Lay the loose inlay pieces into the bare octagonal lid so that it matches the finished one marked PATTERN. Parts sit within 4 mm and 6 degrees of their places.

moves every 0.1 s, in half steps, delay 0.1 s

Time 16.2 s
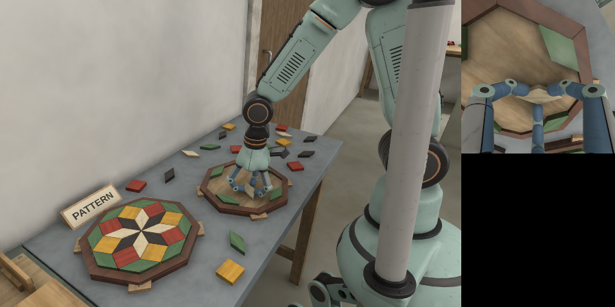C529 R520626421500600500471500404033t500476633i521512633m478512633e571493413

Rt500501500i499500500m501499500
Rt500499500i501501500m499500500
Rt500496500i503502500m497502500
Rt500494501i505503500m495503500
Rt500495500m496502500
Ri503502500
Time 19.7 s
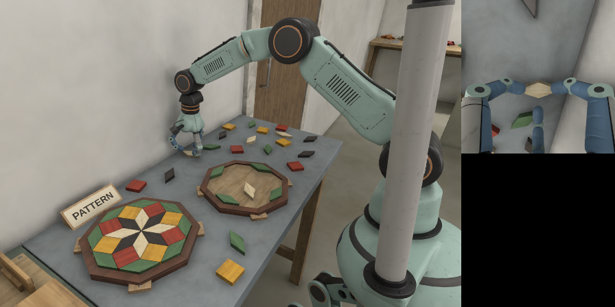C529 R469626476498600501444497583045t500470633i526515633m474515633e539526437

R497516497
R498518499
R498512500
R500506500
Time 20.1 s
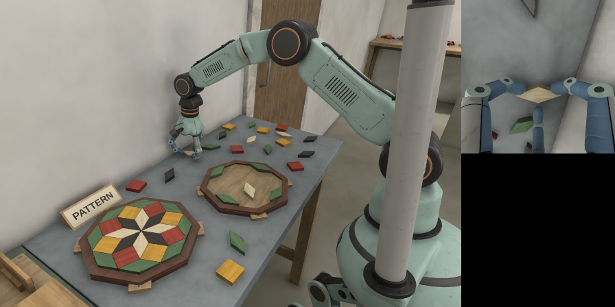C529 R469629475498600501444498583045t500470633i526515633m474515633e539527437

hold
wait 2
Rt500506500i495497500m504497500
hold
Rt500505500m504497500
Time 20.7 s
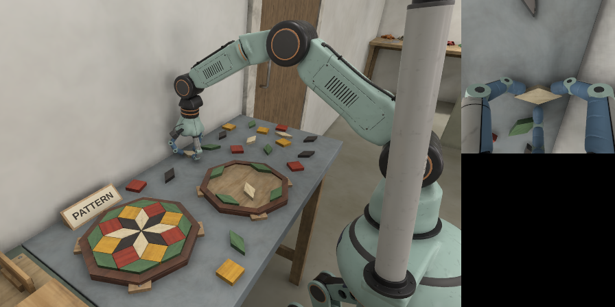C529 R469629475498600501444497583040t500473633i524514633m475514633e538527437

Rt500504500i495497500m505498500
Ri495497500m505498500
Rt500498500i499500500m501500500
Rt500500498i497499497m503498497
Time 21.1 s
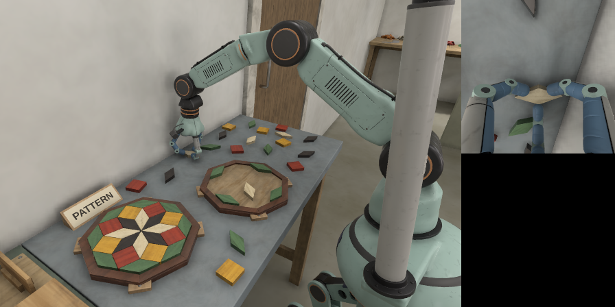C529 R469629475497600501444497583033t500476633i521511634m478512633e538527437

Rt500501498i495498496m505497497
hold
hold
R500484500i496500499m505498498
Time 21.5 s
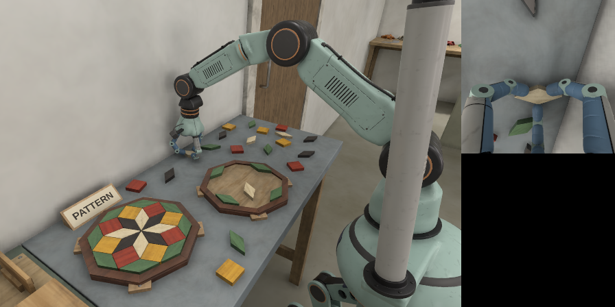C529 R469629475498600501444497583033t500476632i521510632m478512633e538527437

R501468498t500501500i497500499m504499498
R508458490500496500500
R517460477500492500500
R535466452500480498500
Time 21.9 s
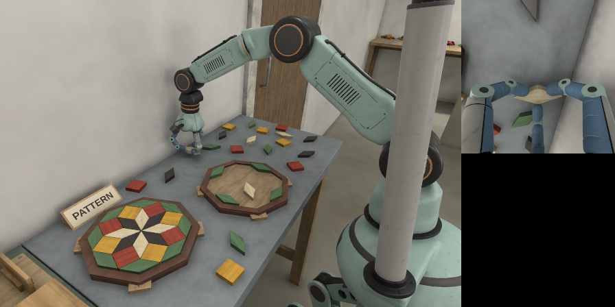C529 R470623474497600501442497582032t500476632i521510632m478512633e542522435

R554476428500470498500i497501499
R565484415500466498500
R569490412500466498500t500501499i496500498m505498497
R569496412500464498500
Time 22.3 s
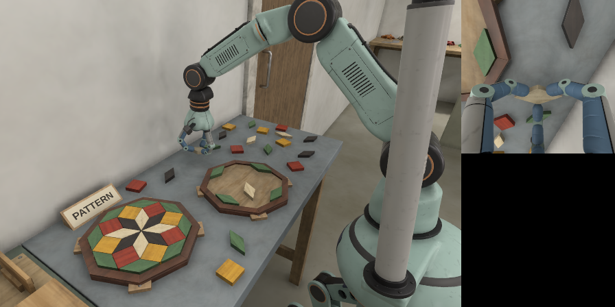C529 R480618461498600501428497570033t500476632i521511632m478512633e549511429

R566500411500464498500i495500498m506497497
R568502410499464496500
R565506415499466496500m506498497
R557510426500470498500
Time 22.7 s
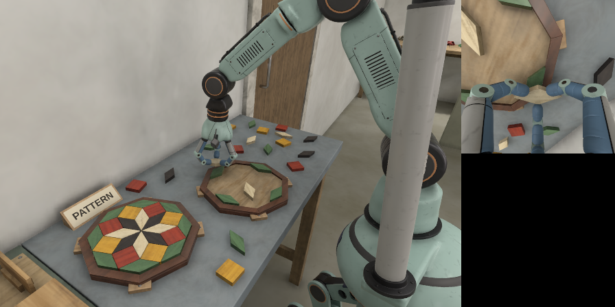C529 R495618441498600501412498548033t500476632i520511632m478512633e560500420

R548512436498474499500i496500499m505498498
R531512459498482499500i497501499
R515512480
R504506493500498498500
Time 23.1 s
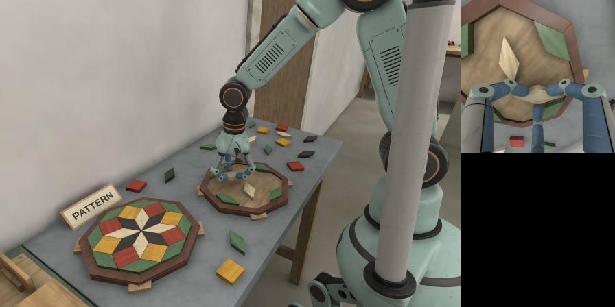C529 R506620428499600500405499530033t500476632i520511633m478512633e566495415

hold
hold
hold
hold
R500510500498498499500m505498497
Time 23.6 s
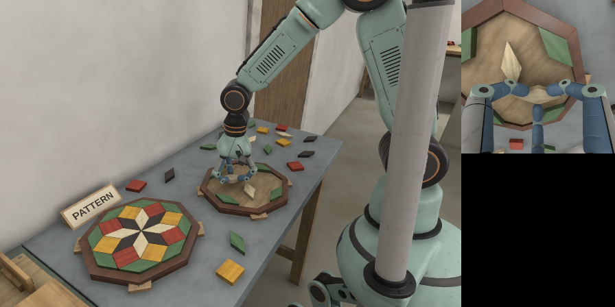C529 R506621427500600500404499529033t500476632i520511633m478512633e566496415

R500518500495496497500t500500501
R498520500
R498516500
R500510500t500501499
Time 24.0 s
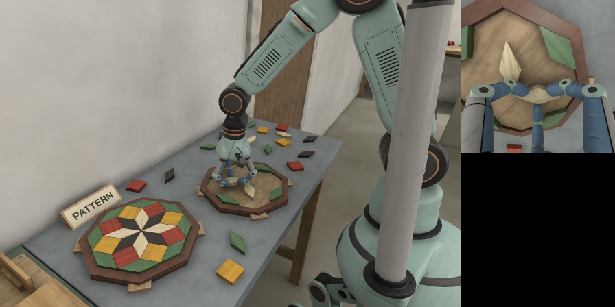C529 R506624427501600498404502528033t500475633i521511633m478512632e563497416

R502506500
Ri497500499
R500502500
hold
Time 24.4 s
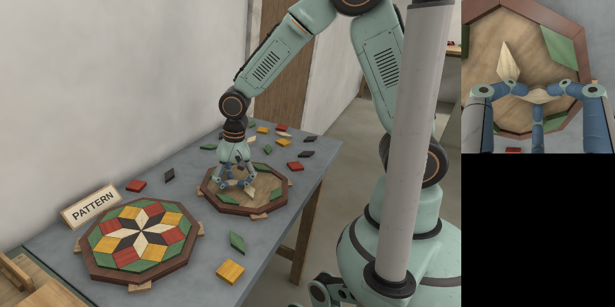C529 R506626427501600498404501528033t500475632i521511633m478512632e562498416

hold
Rm504499498
Rt500501500i499500500m501500500
R500498500t500499500i501501500m499501500
Rt500496500i503502500m497502500
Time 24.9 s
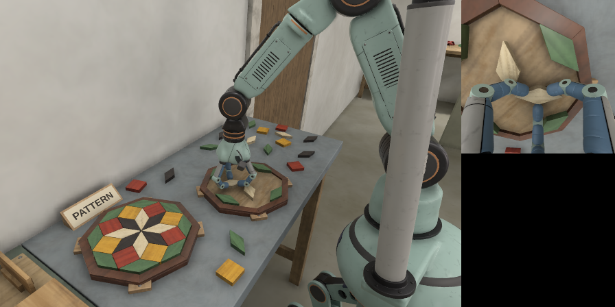C529 R506626427501600498404501528033t500476632i521512633m478512632e562498416

hold
Ri503502500m498501500
hold
hold
hold
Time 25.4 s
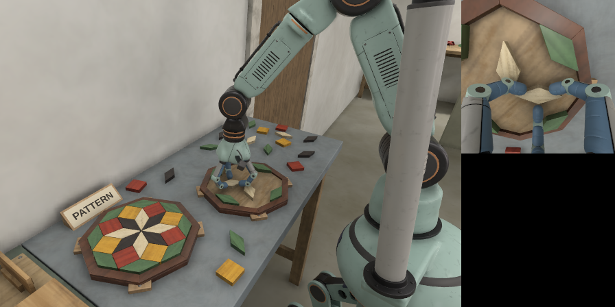C529 R506625427501600498404501528041t500472632i524514633m476514632e562498416

R500494500
R500484500
R500476500
R500472500
R500482500
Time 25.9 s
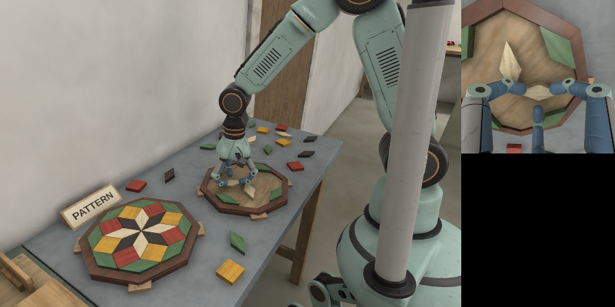C529 R506623427501600498404501528041t500472632i525514633m476514632e564496416

R500494500
hold
hold
R503496514500506500500t500496501i503502500m497502501
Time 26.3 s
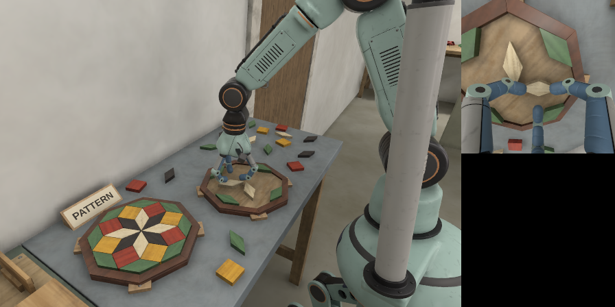C529 R506620427501600498404501528041t500472632i525514633m476514632e566496415

R508492533500516500500
R515492568502532500500m497502500
R524494601502546500500t500499500
R528496619500554500500
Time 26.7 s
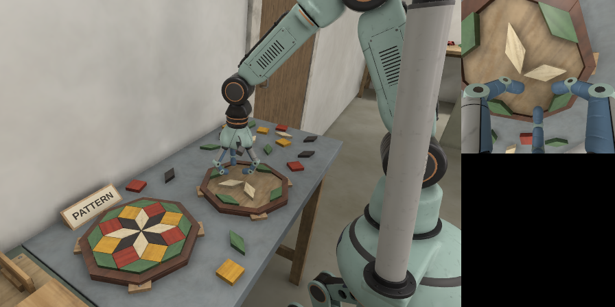C529 R509619438501600499410501544048t500468633i527516633m473516633e567495417

R532498624502558500500
R532500624502558500500
R529500623502556500500
R530500626502558500500
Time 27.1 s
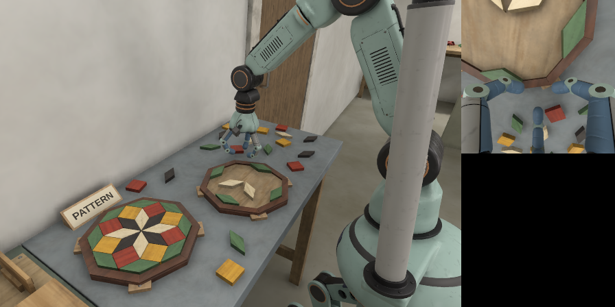C529 R515618464500600498437501577048t500468633i527516633m472516632e568498426

R531502622504558499500
R532506624504558499500
R529514621502556500500
R525524607502550500500
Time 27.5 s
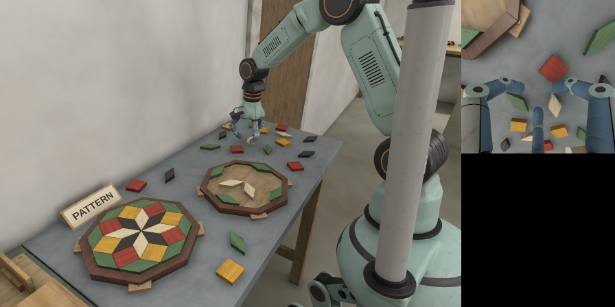C529 R521619491500600499475501597048t500468633i528516633m472516632e567503437

R522530587502540500500
R514528554502526500500
R507524527502512501500
R501516510502504501500
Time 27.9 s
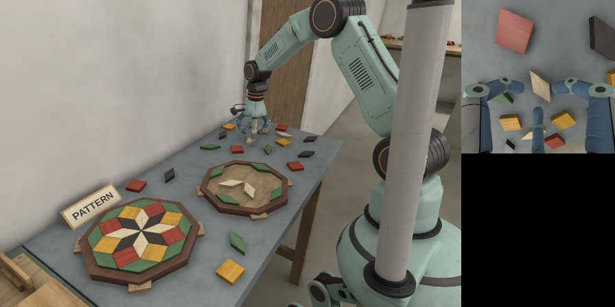C529 R525625507500600499501501600048t500468633i528516633m472516632e565512448

hold
hold
hold
hold
R499508496t500505500i496498500m504498500
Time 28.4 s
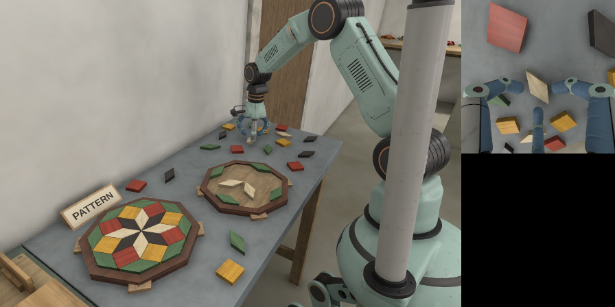C529 R525626508499600500502500600048t500468633i528516633m472516632e565513449

R499516494
R499516496i495497500m504498500
R498510500t500506499i495497499m504498500
Rt500506499i495497499m504498500
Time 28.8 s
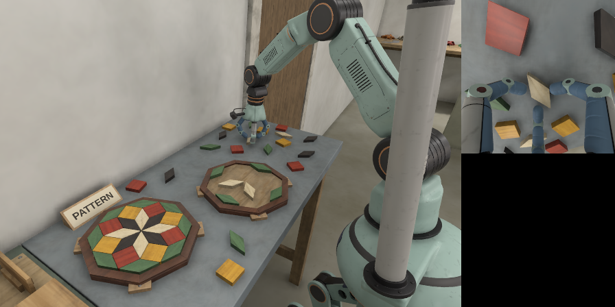C529 R525629507500600500502500600040t500472633i524514633m476514632e565514450

R500502500t500505500i495497500m504498500
Rt500498500i500499500m500499500
Rt500499499i496498498m503499498
Rt500500499i496498497
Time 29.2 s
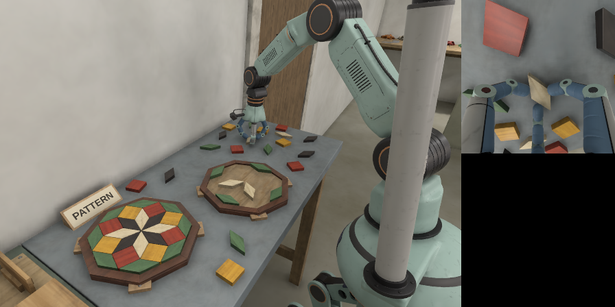C529 R525629507499600500501500600033t500477633i521512633m478512633e564514450

Rt500501499i497499498
hold
hold
R500484500m503499499
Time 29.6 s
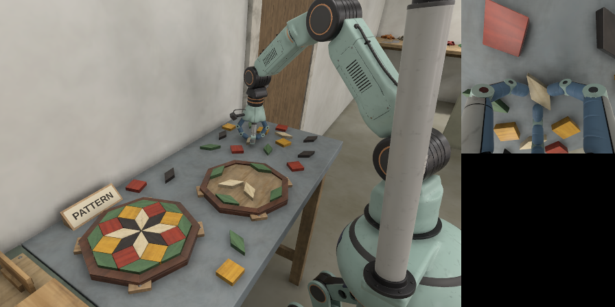C529 R525629507499600500501500600033t500476632i521512633m478512632e564514450

R500468498i496498498
R498460486500496500500
R494460468500490498500
R489466433500478498500
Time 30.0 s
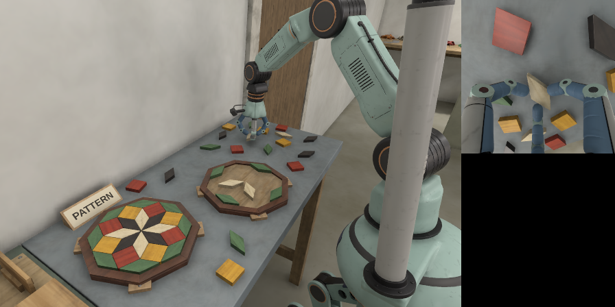C529 R525624506499600500500500600033t500476632i521512633m478512632e566511448

R483478401500466500500
R480486381500460500500
R479492377500458500500t500502499i495498497m504499498
R479496377498458500500m505499498
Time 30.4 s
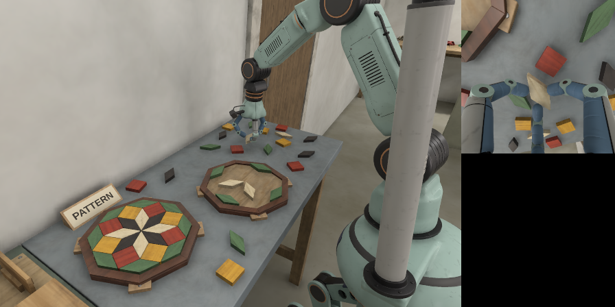C529 R522619487500600501478499597033t500476632i521512633m478512632e568502436

R479498377498458499500
R480502379498458499500
R480508381498460500500
R484512395498464500500
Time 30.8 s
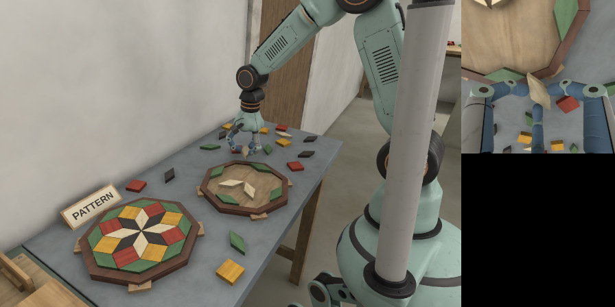C529 R518618460500600501448500586033t500476632i521512632m478512632e570496424

R484512413498470500500
R490512445498482500500
R495512472498492500500
R498506490
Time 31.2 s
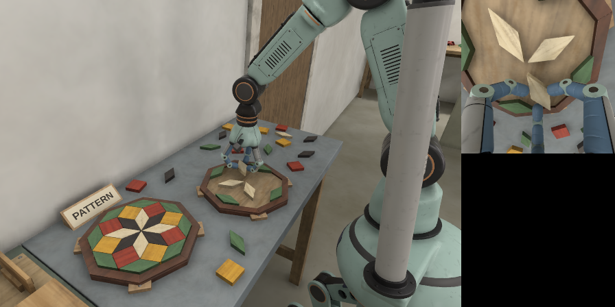C529 R515621442500600501431500572033t500476632i522512632m478512632e570495418

hold
R500500500
hold
hold
R500508502500498500500
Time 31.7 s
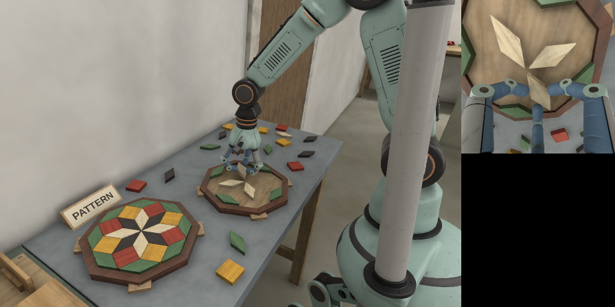C529 R514621440500600500430500571033t500476632i522512632m478512632e569495418

R502516501500496500500
R502520501
R500518500
R500512500
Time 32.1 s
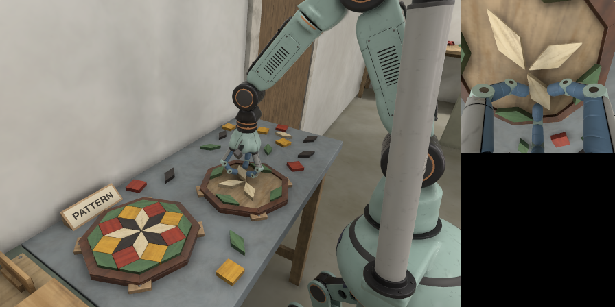C529 R515625441500600500429500570033t500476632i522512632m478512632e568496419

R500506500t500501500
hold
Rm505500498
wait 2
Ri497499499m503500499
Rt500499500i499500500m500499500
Rt500498500i502501500m498501500
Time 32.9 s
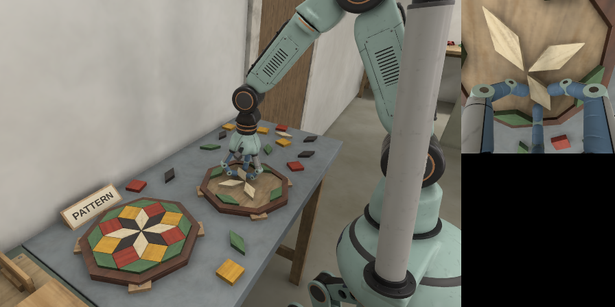C529 R515626441500600500429500570033t500476632i522512632m478512632e567496420

Rt500495500i504502500m496502500
Rt500493500i506504500m494504500
hold
Rt500497501
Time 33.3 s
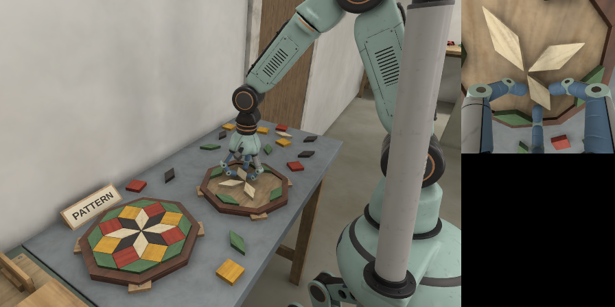C529 R515626441500600500429500570041t500472632i525514633m475513632e567496420

hold
R500496500m500501500
R500488500t500499500
R503480505
